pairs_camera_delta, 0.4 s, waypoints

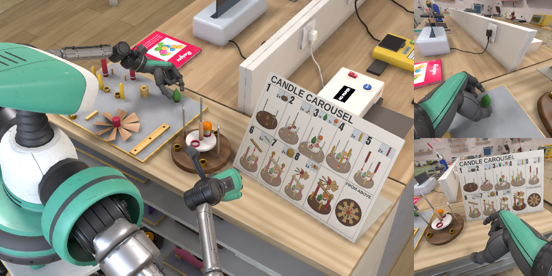R 26 111 1585, -27 13 95, 91 -29 30, 51, tips 15 1 124, 15 92 126, 6 44 74, -10 40 66, -21 39 60. L -103 -152 1982, 47 86 19, -69 49 -53, 24, tips 15 -20 124, 15 -73 126, 6 -44 74, -10 -40 66, -21 -39 60. Base. Camera 1277, -1 -74 -68

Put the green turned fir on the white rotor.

R: position x=+0 y=+0 z=+0 grip=-1 thumb thumb_x=+0 thumb_y=+0 thumb_z=+0 index index_x=+0 index_y=+0 index_z=+0 middle middle_x=+0 middle_y=+0 middle_z=+0 ring ring_x=+0 ring_y=-1 ring_z=+0 little little_x=+1 little_y=+0 little_z=+0 | L: position x=+1 y=+11 z=+8 rotation rx=+0.1 ry=-0.1 rz=-0.1 grip=-11 thumb thumb_x=+0 thumb_y=-7 thumb_z=+0 index index_x=+0 index_y=+10 index_z=+0 middle middle_x=+0 middle_y=+0 middle_z=+0 ring ring_x=+0 ring_y=+0 ring_z=-1 little little_x=+0 little_y=+0 little_z=+0 | base forward=+0 left=+0 turn_left=+0.0
